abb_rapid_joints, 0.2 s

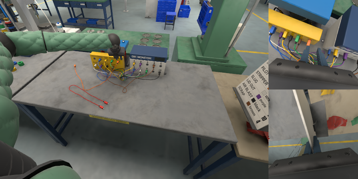R joints 107 66 -98 95 -72 92 22, 775 -478 379, -3 20 -98, 13 -97 -20, 4. L joints 90 58 -102 99 60 -62 66, 896 416 161, 50 12 -86, 26 -97 2, 25. Torso joints 767. Base. Head 19 45. Camera 143 25 668, 67 24 -71, 33 -94 0
T_ROB_R: MoveAbsJ [107.2,66.0,-98.2,94.5,-71.8,92.3,21.7], vmax, fine, tool0;
T_ROB_R: g_MoveTo 3.9;
T_ROB_L: MoveAbsJ [90.2,58.3,-102.0,98.8,59.7,-61.7,66.1], vmax, fine, tool0;
T_ROB_L: g_MoveTo 24.9;
Set_torso [766.6];
Set_base [0.0,0.0,0.0];
Set_head [19.5,44.5];

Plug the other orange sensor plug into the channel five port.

T_ROB_R: MoveAbsJ [107.1,66.1,-98.1,94.4,-71.5,92.1,21.5], vmax, fine, tool0;
T_ROB_R: g_MoveTo 0.0;
T_ROB_L: MoveAbsJ [89.7,62.6,-101.8,97.6,61.2,-60.0,62.0], vmax, fine, tool0;
Set_torso [770.2];
Set_base [0.0,0.1,0.0];
